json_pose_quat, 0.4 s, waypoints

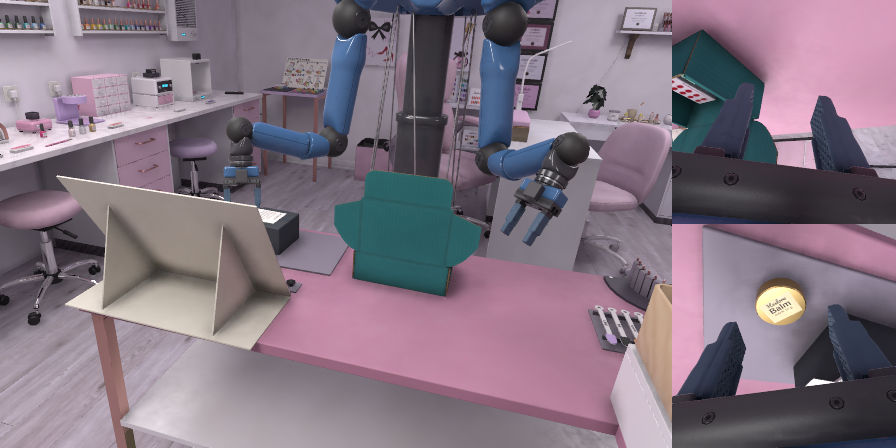R 419 -418 60, 26 14 -96, -47 88 0, 72. L 486 302 130, 41 -38 -83, 67 74 -1, 50. Base. Camera 1536 164 546, -89 -25 -39, -28 96 4
{"right": {"position": [0.419, -0.418, 0.060], "rotation": [0.143, -0.239, 0.960, 0.036], "gripper": 0.072}, "left": {"position": [0.486, 0.302, 0.130], "rotation": [0.270, 0.342, 0.893, -0.111], "gripper": 0.050}, "base": [0.000, 0.000, 0.000]}

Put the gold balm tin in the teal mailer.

{"right": {"position": [0.422, -0.419, 0.024], "rotation": [0.144, -0.239, 0.960, 0.034]}, "left": {"position": [0.485, 0.303, 0.130]}}
